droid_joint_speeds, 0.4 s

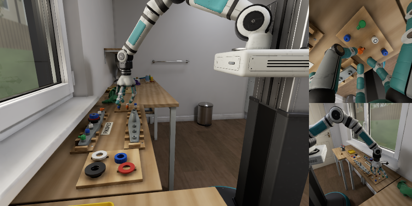R joints 20 55 85 0 40 153, 625 -205 67, 0 0 -100, -99 -12 0, 32, tips 0 -24 147, 112 -36 129, 14 19 147, -14 20 147, -113 -37 129. Torso joints 768. Base. Camera 381 732 300, 8 -96 -25, -100 -9 0

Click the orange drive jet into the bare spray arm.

[0.00, 0.04, -0.03, 0.00, 0.00, 0.16, 0.79, 0.000, 0.000, 0.000, -0.004, 0.000, 0.004, 0.000, 0.000, 0.000, 0.000, 0.000, 0.000, 0.000, 0.000, 0.000, 0.000, 0.000, 0.000, 0.000]
